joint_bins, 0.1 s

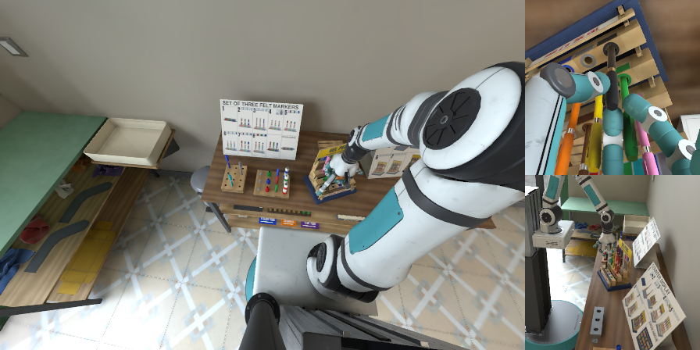R joints 13 8 134 2 35 -46, 428 -77 175, 4 1 -100, 85 53 4, 19, tips 0 -17 146, 109 -36 132, 10 14 146, -10 15 146, -110 -36 132. Torso joints 693. Base. Camera 9 193 844, 51 5 -86, 10 -99 0

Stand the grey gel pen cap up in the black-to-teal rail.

128 127 128 128 129 128 31 128 128 128 128 128 128 128 128 128 128 128 128 128 128 127 128 128 128 128
